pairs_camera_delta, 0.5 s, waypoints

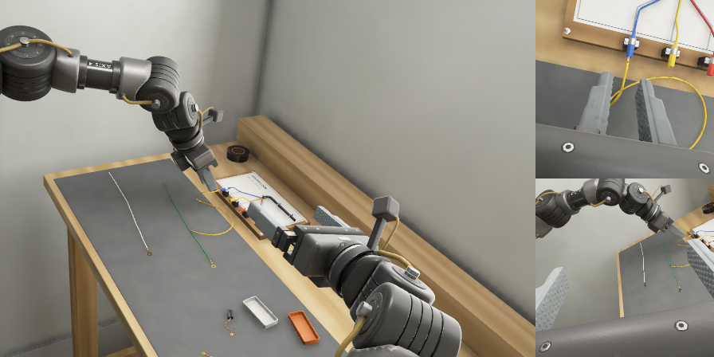R 31 49 801, -52 -44 73, 79 9 61, 110. L -133 7 1288, 25 67 70, 55 50 -67, 23. Camera 738, 14 -85 -51

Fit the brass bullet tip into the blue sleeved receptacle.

R: position x=-1 y=-1 z=+0 rotation rx=+0.0 ry=+0.0 rz=-0.1 | L: position x=-23 y=-47 z=-53 rotation rx=+6.3 ry=+5.8 rz=-8.2 grip=+3
